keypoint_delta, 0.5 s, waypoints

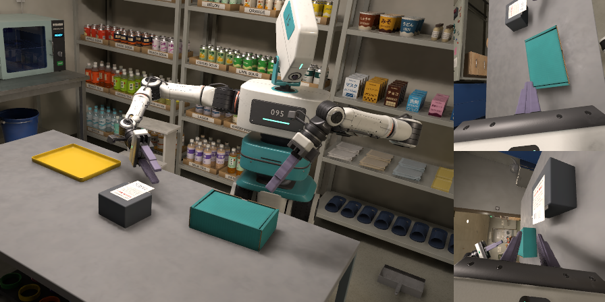R -173 621 1292, 52 28 -81, -15 96 23, 40. L 176 536 1099, -54 82 -19, 38 44 82, 0. Base. Camera 718, 4 37 93, 100 -9 0

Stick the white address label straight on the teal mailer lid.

R475528471495514505509438483 L500500500499500500499500500 B500500500
